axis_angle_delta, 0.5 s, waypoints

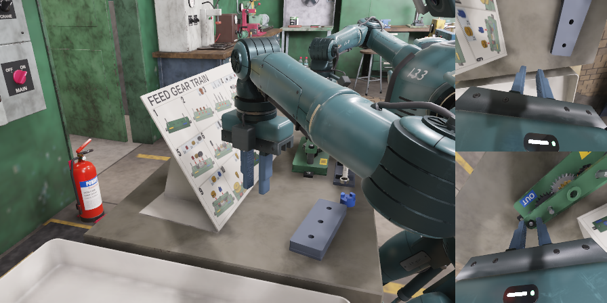R 315 -223 941, 0 0 -100, 44 90 0, 22. L 380 289 987, -1 0 -100, -93 37 1, 22. Base. Camera 260 812 1274, 29 -88 -39, -95 -30 -2

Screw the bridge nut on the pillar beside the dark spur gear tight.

right position: -0.1 0.0 0.0; rotation: 0.00 -0.01 1.00 67.2
left position: 0.0 0.0 0.0; rotation: -0.17 -0.61 0.77 0.5
base: 0.0 0.0 0.0
